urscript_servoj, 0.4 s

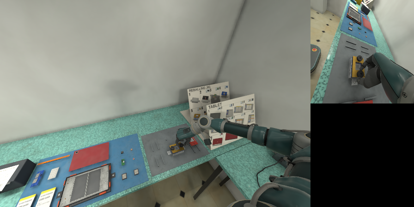R joints 36 84 -61 102 117 -45 -66, 417 -323 53, 0 3 -100, 45 89 2, 14, tips 13 25 125, 17 62 125, 7 45 62, -11 43 56, -22 42 51. Torso joints 768. Base. Camera 133 -38 652, 75 -29 -60, -37 -93 0
servoj([0.6229, 1.4603, -1.0611, 1.7814, 2.0464, -0.7819, -1.1556])
rq_move(218)
set_thumb([0.013, 0.025, 0.125])
set_index([0.017, 0.062, 0.125])
set_middle([0.007, 0.045, 0.062])
set_ring([-0.011, 0.043, 0.056])
set_little([-0.022, 0.042, 0.051])
set_torso([0.768])
set_base([0.000, 0.000, 0.0000])

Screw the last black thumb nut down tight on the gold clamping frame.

servoj([0.6545, 1.5129, -1.0296, 1.8414, 2.0407, -0.8201, -1.0375])
rq_move(165)
set_thumb([0.015, 0.011, 0.124])
set_index([0.015, 0.081, 0.125])
set_middle([0.007, 0.044, 0.069])
set_ring([-0.011, 0.041, 0.062])
set_little([-0.021, 0.040, 0.055])
set_base([0.000, 0.000, -0.0006])
